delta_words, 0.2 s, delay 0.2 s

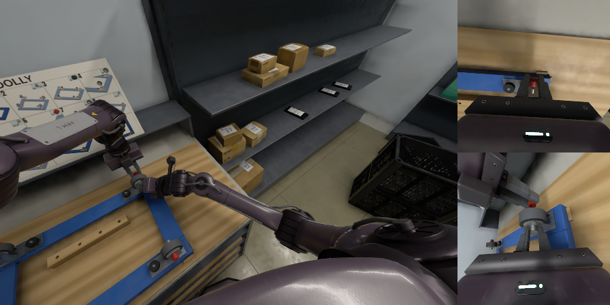R -325 561 338, -84 48 25, 54 74 40, 16. L -375 558 401, 3 100 -4, 80 0 60, 17. Base. Camera 643, 0 74 68, 100 0 0

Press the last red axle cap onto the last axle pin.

R away 1 tipaway 0 close 16 L right 3 near 4 tipaway 0 close 17 B500500500
